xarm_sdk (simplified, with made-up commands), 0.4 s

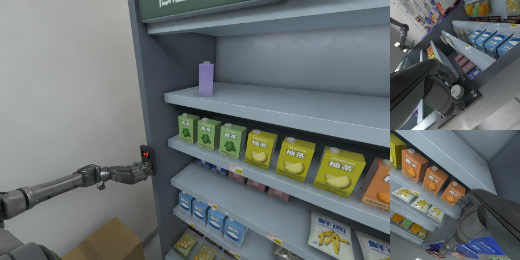R 568 -450 1437, 0 0 -100, 100 0 0, 114, tips 18 -13 147, 25 124 148, 5 125 149, -15 125 145, -33 123 122. L 543 670 1170, 100 0 0, 0 99 13, 55, tips 18 -19 148, 25 -94 149, 5 -89 149, -14 -89 145, -33 -92 130. Camera 129 55 1682, 74 54 -40, 59 -81 0
right.set_servo_cartesian([568.3, -450.2, 1437.3, -179.9, 0.0, 90.0])
right.set_gripper_position(850)
right.move_thumb(17.7, -12.6, 147.0)
right.move_index(25.1, 124.1, 148.4)
right.move_middle(4.7, 124.6, 149.1)
right.move_ring(-14.9, 125.1, 144.7)
right.move_little(-33.4, 122.9, 122.4)
left.set_servo_cartesian([542.5, 669.5, 1170.4, 89.4, 82.3, 89.2])
left.set_gripper_position(412)
left.move_thumb(17.9, -18.5, 147.5)
left.move_index(24.9, -94.2, 148.8)
left.move_middle(4.5, -89.1, 149.1)
left.move_ring(-14.5, -89.1, 144.9)
left.move_little(-32.9, -91.7, 130.0)

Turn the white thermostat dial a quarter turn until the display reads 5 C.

right.set_servo_cartesian([568.2, -450.3, 1437.3, -179.9, 0.0, 90.0])
left.set_servo_cartesian([531.1, 669.9, 1170.8, 89.4, 82.3, 89.2])
left.set_gripper_position(486)
left.move_thumb(17.7, -13.5, 147.8)
left.move_index(25.4, -99.0, 149.5)
left.move_middle(4.5, -100.1, 149.1)
left.move_ring(-14.5, -99.1, 144.9)
left.move_little(-32.9, -101.6, 130.0)
